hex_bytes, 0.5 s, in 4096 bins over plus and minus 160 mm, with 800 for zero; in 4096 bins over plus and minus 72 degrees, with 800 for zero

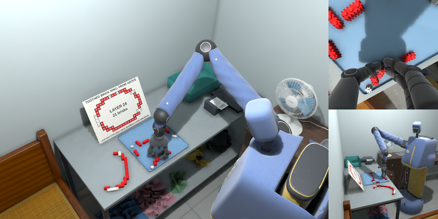R 13 1513 1168, 0 100 0, 100 0 5, 8, tips 0 -17 177, 15 10 178, -15 18 179. Base. Camera 2320, 2 69 72, 100 -3 0

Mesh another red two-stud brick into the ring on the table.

7FE7FF7AD800800800FFF800800800800800800800800800800800800
